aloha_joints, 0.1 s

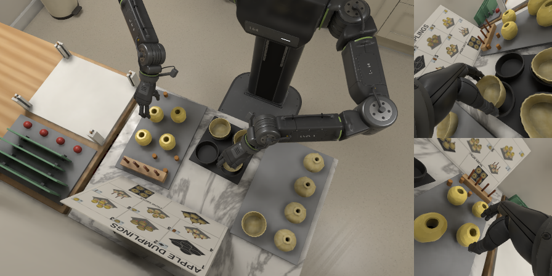R joints 113 71 -123 121 57 -54 63, 501 -288 96, 0 0 -100, 100 0 0, 64, tips 13 1 104, 20 78 106, 5 78 105, -8 34 56, -17 32 50. L joints 81 36 -87 100 65 -55 29, 558 49 85, 0 0 -100, -77 64 0, 70, tips 13 2 106, 20 -81 106, 5 -79 105, -8 -35 49, -18 -34 44. Torso joints 652. Base. Camera 839 145 1017, -31 -20 -93, -44 90 -5
[1.407, 0.635, -1.510, 1.741, 1.137, -0.968, 0.502, 0.86, 0.013, 0.002, 0.106, 0.020, -0.081, 0.106, 0.005, -0.079, 0.105, -0.008, -0.035, 0.049, -0.018, -0.034, 0.044, 1.965, 1.231, -2.154, 2.111, 0.988, -0.948, 1.098, 0.79, 0.013, 0.001, 0.104, 0.020, 0.078, 0.106, 0.005, 0.078, 0.105, -0.008, 0.034, 0.056, -0.017, 0.032, 0.050, 0.652, 0.000, 0.000, 0.000]

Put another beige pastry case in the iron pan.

[1.390, 0.634, -1.518, 1.735, 1.120, -0.953, 0.503, 0.68, 0.012, 0.000, 0.106, 0.020, -0.081, 0.106, 0.005, -0.076, 0.105, -0.008, -0.035, 0.049, -0.018, -0.034, 0.044, 1.965, 1.231, -2.154, 2.111, 0.988, -0.948, 1.098, 0.79, 0.013, 0.001, 0.104, 0.020, 0.077, 0.106, 0.005, 0.077, 0.105, -0.008, 0.034, 0.056, -0.018, 0.033, 0.049, 0.652, 0.000, 0.000, 0.000]
